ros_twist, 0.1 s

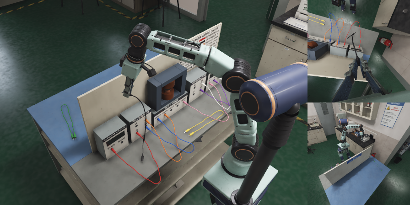R 480 252 1361, 21 11 -97, -46 89 0, 11. Base. Camera -182 735 2096, 52 -49 -70, -69 -72 0

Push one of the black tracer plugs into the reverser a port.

twist: {linear: {x: -0.096, y: -0.057, z: -0.220}, angular: {x: -0.20, y: 0.34, z: -0.41}}
gripper: {position: 0.005}
cmd_vel: {linear: {x: 0.000, y: 0.000}, angular: {z: 0.00}}
